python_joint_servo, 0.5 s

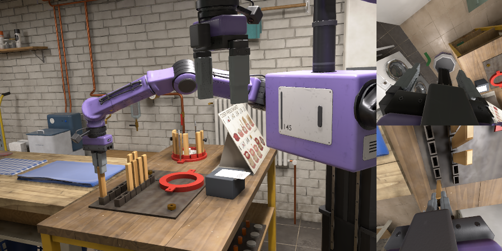R joints 111 6 -40 52 62 -81 125, 612 -475 136, 0 0 -100, -65 76 0, 11. L joints 149 22 40 70 4 -118 65, 537 210 436, 0 0 -100, 0 -100 0, 94. Torso joints 827. Base. Camera 849 698 494, -44 -88 -19, -89 46 -6
right.servo_j([1.935, 0.100, -0.706, 0.907, 1.082, -1.422, 2.182])
right.gripper.move(0.011)
left.servo_j([2.606, 0.384, 0.693, 1.221, 0.076, -2.053, 1.136])
left.gripper.move(0.094)
torso.move(0.827)
base.move(0.000, 0.000, 0.000)

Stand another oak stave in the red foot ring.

right.servo_j([2.143, 0.098, -0.723, 0.872, 1.067, -1.685, 2.332])
right.gripper.move(0.000)
left.servo_j([2.605, 0.384, 0.693, 1.222, 0.074, -2.051, 1.135])
